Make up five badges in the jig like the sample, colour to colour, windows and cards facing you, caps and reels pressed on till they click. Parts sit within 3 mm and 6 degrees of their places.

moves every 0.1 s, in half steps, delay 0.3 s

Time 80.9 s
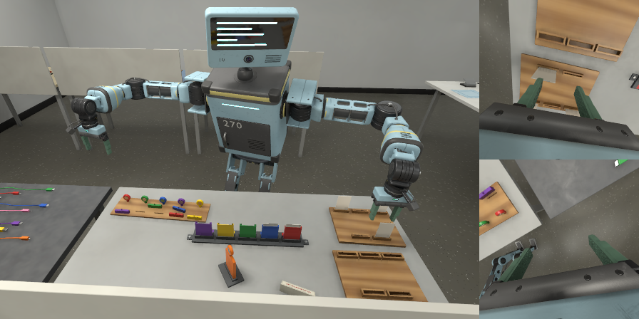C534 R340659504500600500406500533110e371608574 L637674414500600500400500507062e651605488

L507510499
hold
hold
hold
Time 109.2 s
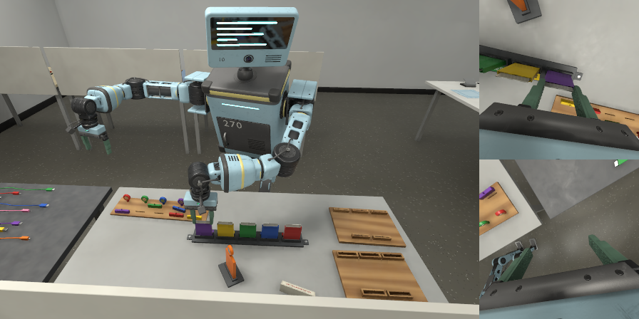C534 R340659504500600500406500533110e371608574 L471683416500600500400500504053e544628440

hold
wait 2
L500496500
L500478500
L500454500
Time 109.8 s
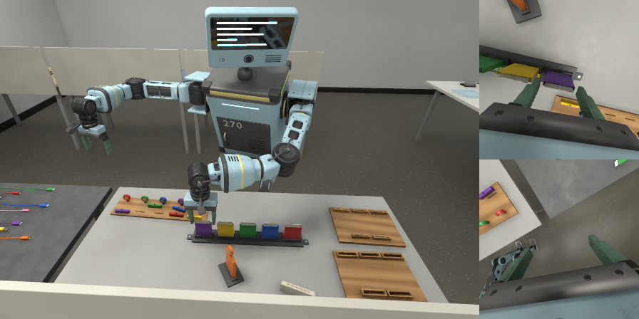C534 R340659504500600500406500533110e371608574 L471684416500600500400500504070e544628440

L500428500
L502414501e500452491
L500426500
L500454500
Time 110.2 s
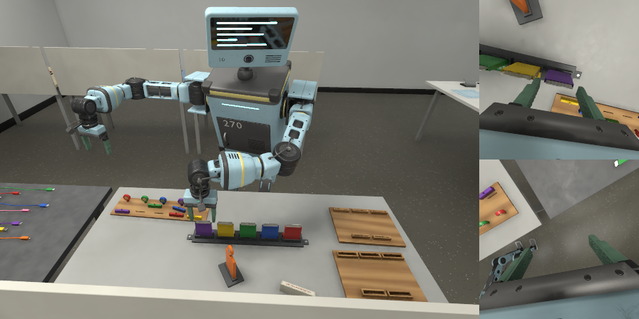C534 R340659504500600500406500533110e371608574 L471679415500600500400500503070e544626439

L500482500
L500494500
L500500500
hold
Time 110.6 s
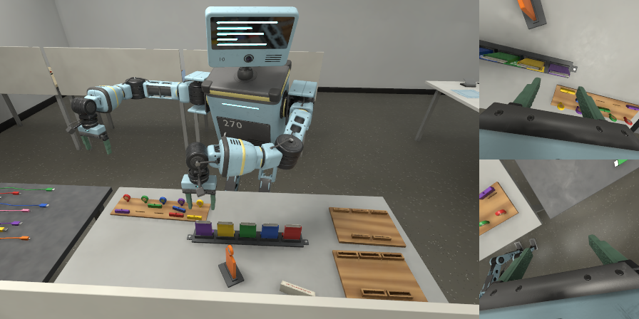C534 R340659504500600500406500533110e371607574 L471664416500600500400500504070e544618438

B500501501
B501504508
B504512521
B506520536
B508527547
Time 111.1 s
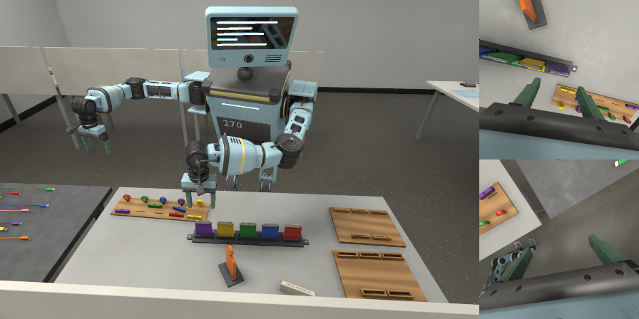C534 R340659503500600500406500533110e371607573 L472663415500600500400500503070e544617438

B509530553
B508531554
B507528550
B506523542
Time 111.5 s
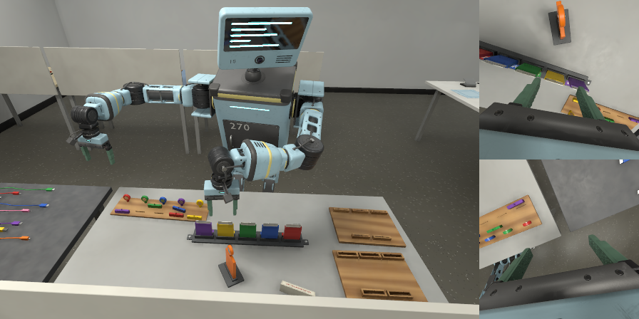C534 R354659478500600500402500522110e376607555 L495663405500600500400500492070e561617436

B505515529
B502507513
hold
hold
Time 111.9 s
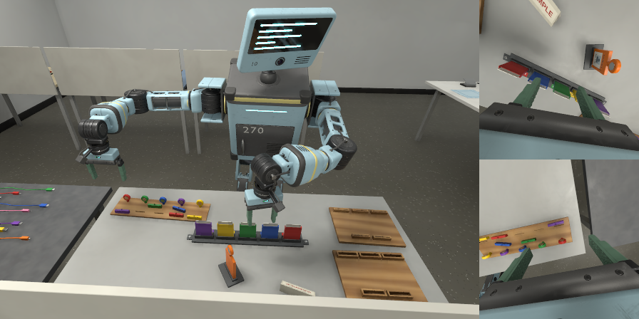C534 R376659449500600500400500508110e387607527 L526663397499600500402500478070e588617437

hold
hold
hold
hold
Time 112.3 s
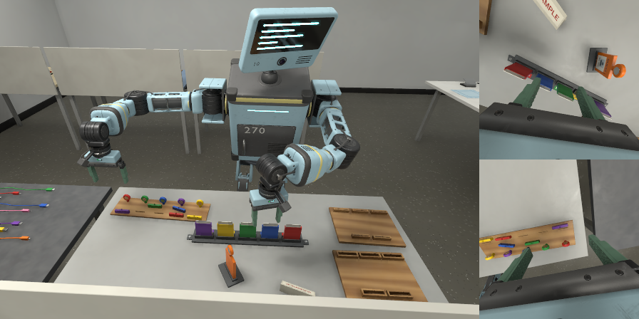C534 R377659448500600500400500507110e389607523 L527663397500600500403500477070e592617438

hold
R500522500500500500460 L521498500
R501546498 L548498499
R504572497 L579496498
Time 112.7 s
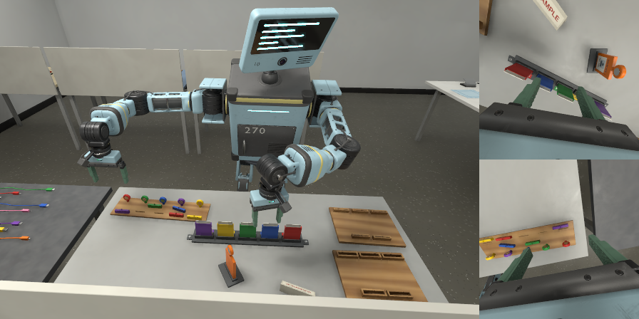C534 R378659447500600500400500507110e389607523 L528663397500600500403500477070e592617438

R504590497 L600492496
R504594497 L611492498
R501584498500498500500 L613492499e598496518
R501568498 L611492498e593492522
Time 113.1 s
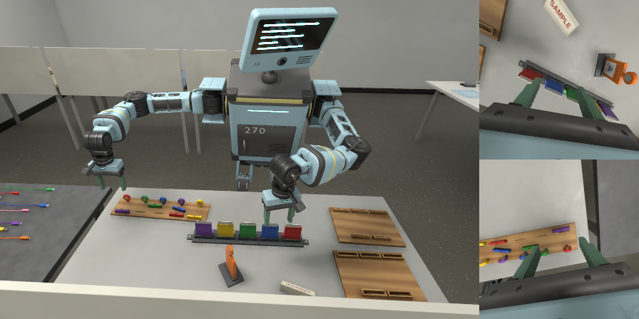C534 R378671447500600500400500507070e389609522 L540662397500600500403500477070e601618438

R501554498 L611492498e586494527
R500540500 L611492498
R501526498 L612490496
R501516498 L613494499
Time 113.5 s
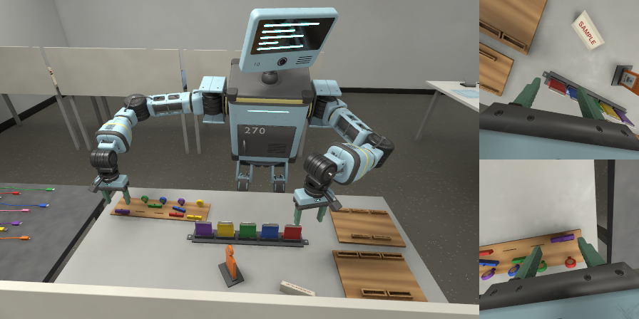C534 R378688446500600501400500506070e389612519 L564661396500600500403500477070e623618442

R500508500 L612492496
L611492498
L609492497e557486541
R500500500 L607492497
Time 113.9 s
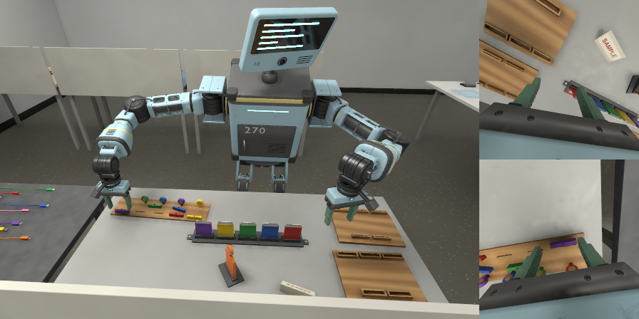C534 R378693446500600500400500506070e390613517 L589659396500600500403500477070e640618449

L600494496
L589502497
L570506498
L542512498
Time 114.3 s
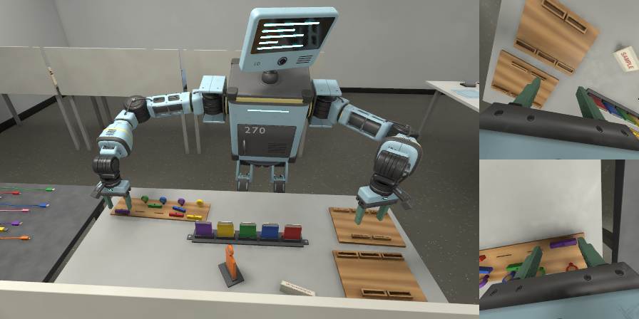C534 R378693446500600500400500506070e390613517 L613657395500600500403499477070e652616458

L519514499
hold
L502504501
hold
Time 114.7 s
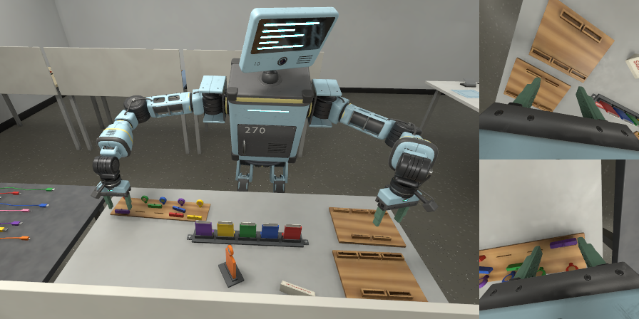C534 R378693446500600500400500506070e390613517 L625659395499600500403499477070e658616463

hold
R495502509500502500500
R491506516501502498500
R491508516501502498500
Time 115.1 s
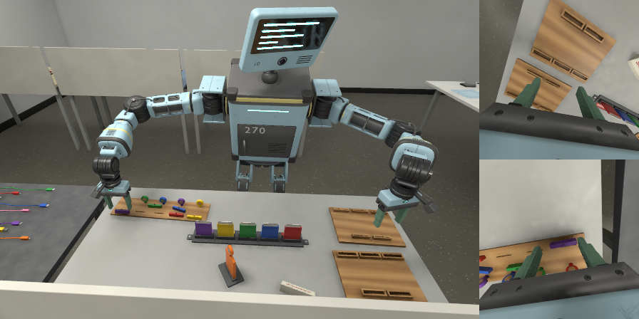C534 R378693446500600500400500506070e390613517 L626660395500600500403500477070e658616464

R494510510
R497514505
R499520502
R502528501
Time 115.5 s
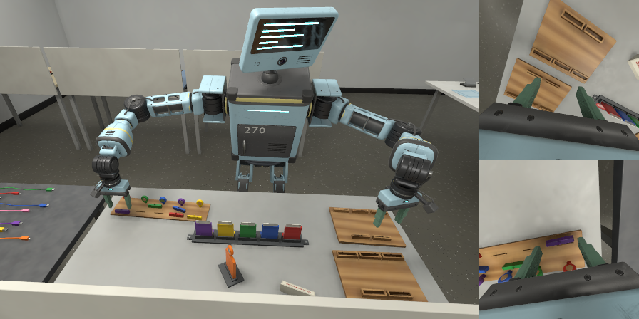C534 R377695449500600501400500507070e390613519 L626660395500600500403500477070e658616464

R502534501
R500526500
R500516500
hold
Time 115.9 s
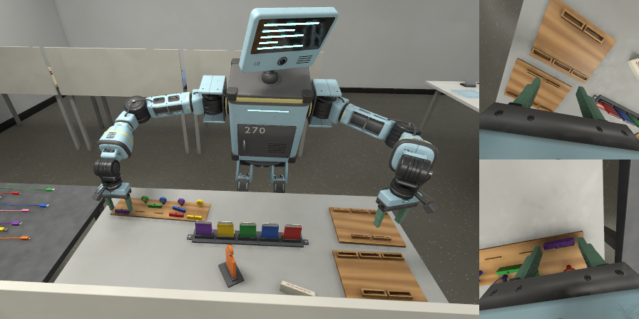C534 R377700450500600501400500507070e390614518 L626660395500600500403500477070e658616464

R500502500
hold
hold
R500500500500500500482
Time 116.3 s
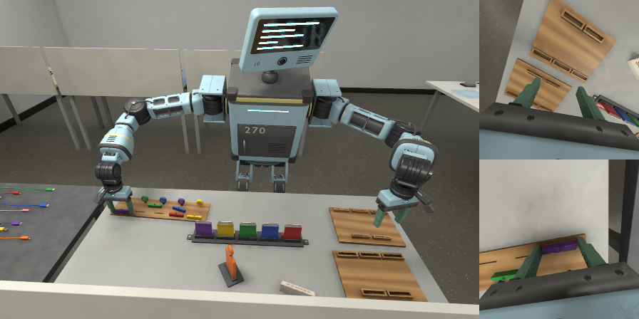C534 R377703450500600501400500507070e390615517 L626660395500600500403500477070e658616464

hold
hold
hold
R501498498
R504482497
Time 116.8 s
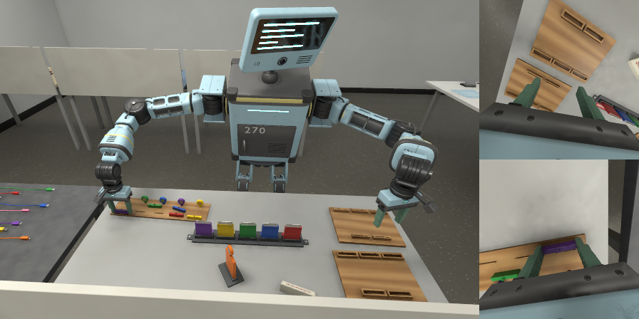C534 R377703449500600501400500507061e390615517 L626660395500600500403500477070e658616464

R512462495
R539452487
R570452477
R591462468
R600470464
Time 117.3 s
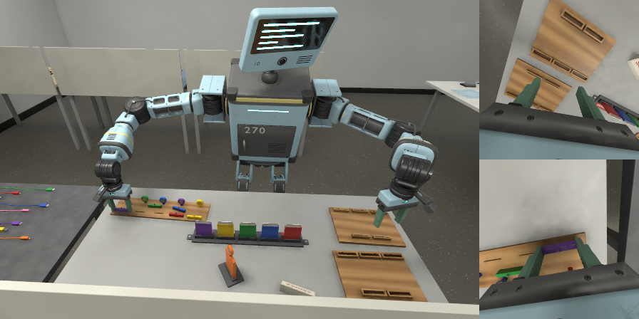C534 R378699449500600501400500507061e390614518 L626660395500600500403500477070e658616464

R604476464500498500500e507496458
R606478465
R604476464
R604476466
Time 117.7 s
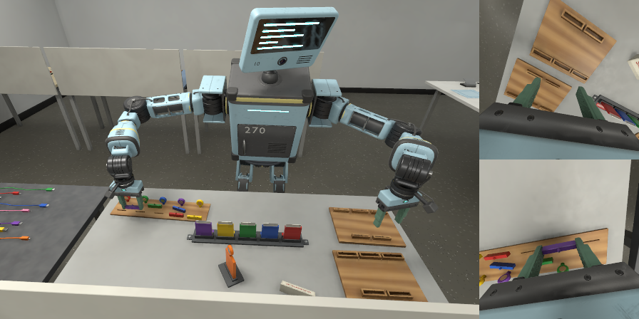C534 R396690443500600501400500507061e390613515 L626660395500600500403500477070e658616464

R604478466500498500500
R604478464
R604478464e530494430
R604478464
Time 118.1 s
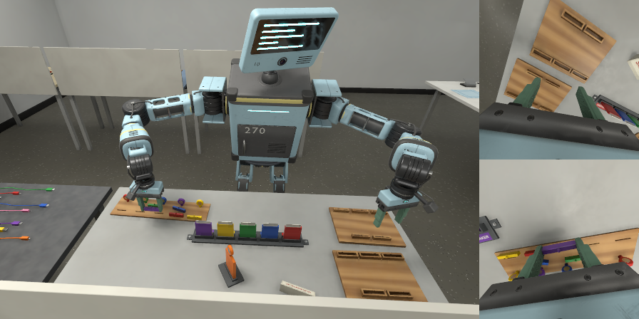C534 R418685435500600500400500506061e393613504 L626660395500600500403500477070e658616464

R601476467498498499500
R596478467
R588482469
R580484471
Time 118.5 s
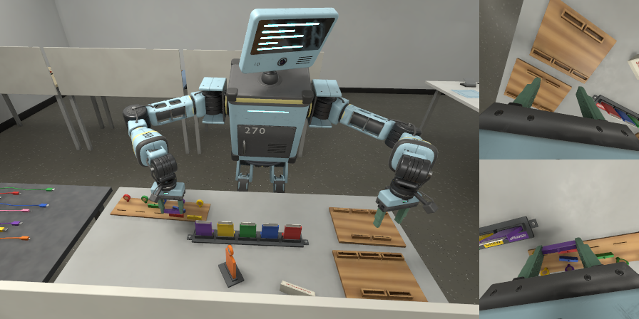C534 R441681427499600500400499506061e399613489 L626660395500600500403500477070e658616464

R567490478
R554496482500498500500e534494464
R536504488
R523508492
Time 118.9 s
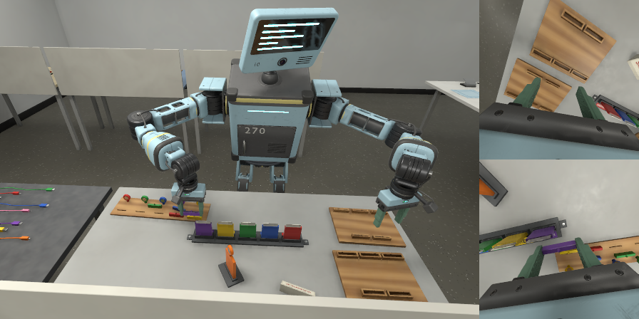C534 R460676420500600500400500505061e409613475 L626660395500600500403500477070e658616464

R511510497
R504506497
R500504500
hold
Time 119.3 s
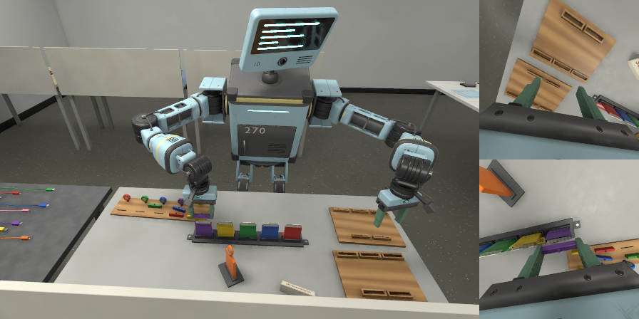C534 R469677417500600500400500504061e415613469 L626660395500600500403500477070e658616464

hold
hold
R496508503500502500500
R494514503498502499500
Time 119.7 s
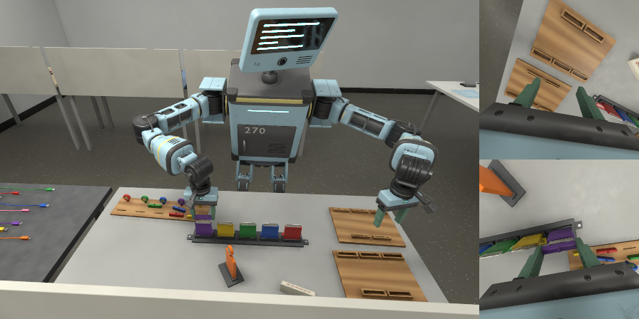C534 R470678416500600500400500504061e415613469 L626660395500600500403500477070e658616464

R496518503498502499500
R499516502
R500518500
R500520500
R502520501
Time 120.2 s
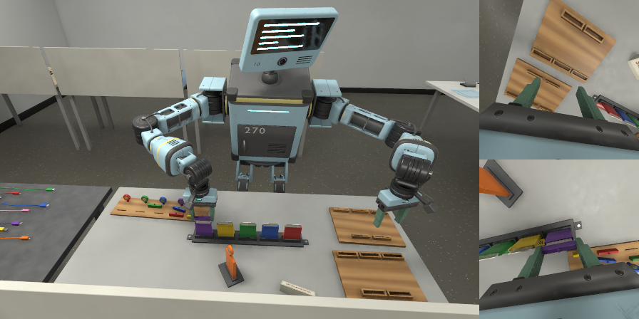C534 R469680417500600499400500505061e414615470 L626660395500600500403500477070e658616464

R500518500
R500520500
R500526500
hold
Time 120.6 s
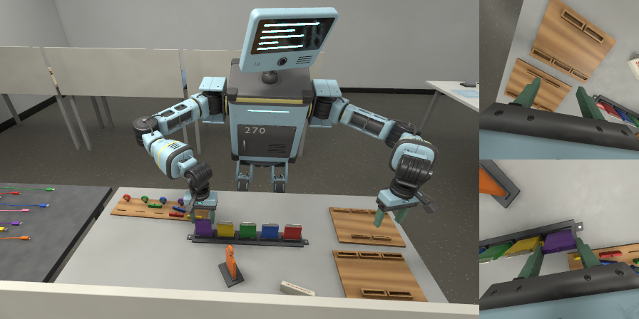C534 R469684417500600499400500505061e415616470 L626660395500600500403500477070e658616464

hold
R501514503
R501502503
R501500503
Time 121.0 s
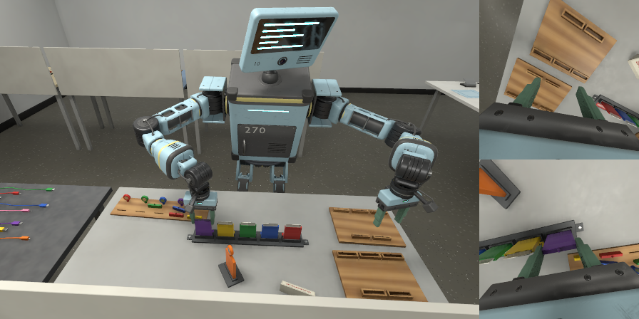C534 R469684417500600498400500505061e415616470 L626660395500600500403500477070e658616464

hold
L500498500
hold
R500498500502500501510
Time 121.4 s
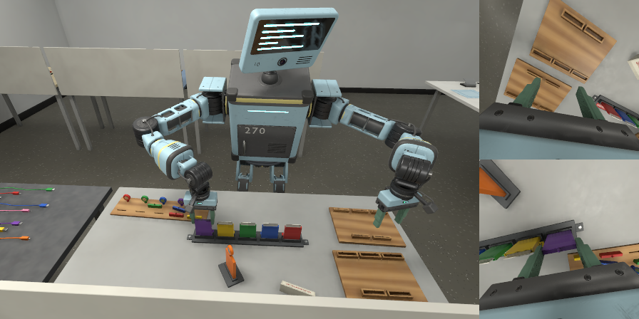C534 R469684417500600499400500505061e415617470 L626660395500600500403500477070e658616464

R500498500502500501509
hold
R500500500
R500498500
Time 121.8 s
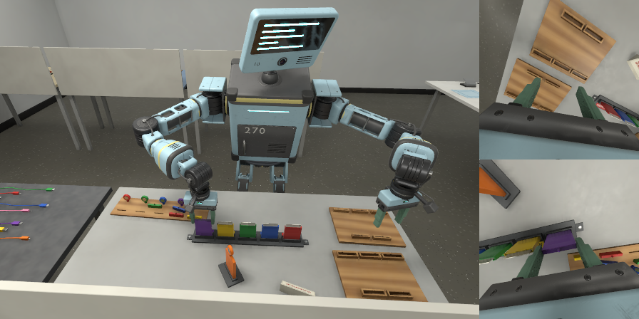C534 R469684417500600499400500505070e415617470 L626659395500600500403500477070e658616464

R500480500
R496462503
R482460513
R463470525e465478533
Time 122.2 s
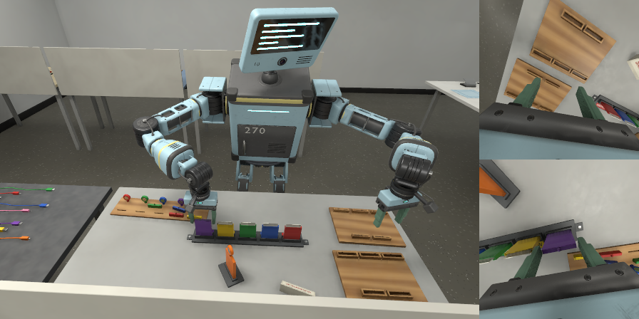C534 R469683417500600499400500505070e415616470 L626659395500600500403500477070e658616464

R436488542500502500500
R417510555
R409526561
R409530561503502499500
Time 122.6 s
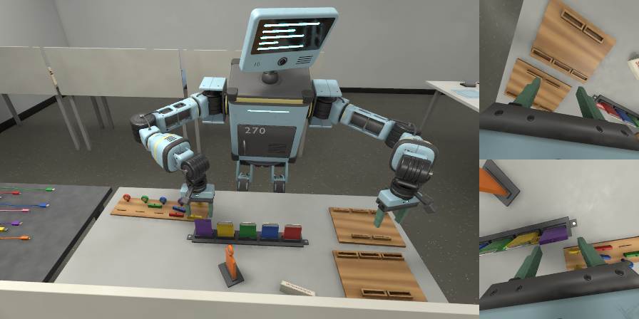C534 R465676420500600499400500505070e411612473 L626660395500600500403500477070e658616464

R410530560
R410530560500502500500
R411530561500502500500
R412528559
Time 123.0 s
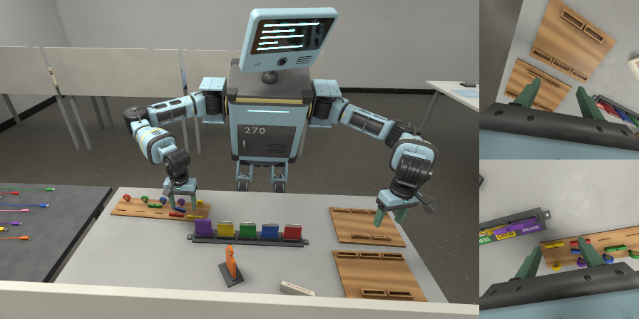C534 R446679432500600499400500507070e398613491 L626659395500600500403500477070e658616464

R419526556502502501500
R424526550
R436526542500502500500
R446524536
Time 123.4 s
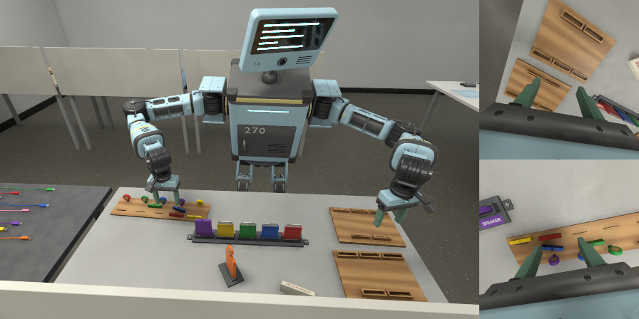C534 R427686446500600499400500508070e391613511 L626659395500600500403500477070e658616464

R462524527
R476522514
R487516507
R496510503
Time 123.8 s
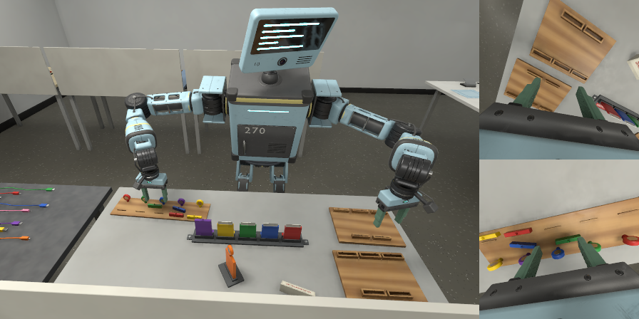C534 R413691455500600500400500509070e389612524 L626660395500600500403500477070e658616464

hold
hold
hold
R501512498
